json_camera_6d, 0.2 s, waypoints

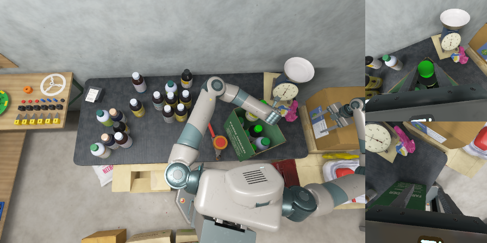R 816 17 1167, -15 38 91, 35 89 -31, 80. L 500 -109 1224, 18 -33 93, 96 25 -10, 49. Base. Camera 2279, -2 -32 -95
{"right": {"position": [0.816, 0.017, 1.167], "rotation": [0.927, -0.269, 0.263, 0.345, 0.885, -0.311], "gripper": 0.080}, "left": {"position": [0.500, -0.109, 1.224], "rotation": [0.197, -0.910, -0.364, 0.963, 0.249, -0.103], "gripper": 0.049}, "base": [0.000, 0.000, 0.000]}

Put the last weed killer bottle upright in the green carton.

{"right": {"position": [0.816, 0.018, 1.167], "rotation": [0.927, -0.270, 0.261, 0.345, 0.885, -0.312], "gripper": 0.080}, "left": {"position": [0.500, -0.086, 1.287], "rotation": [0.198, -0.909, -0.367, 0.963, 0.251, -0.103], "gripper": 0.039}, "base": [0.000, 0.000, 0.000]}
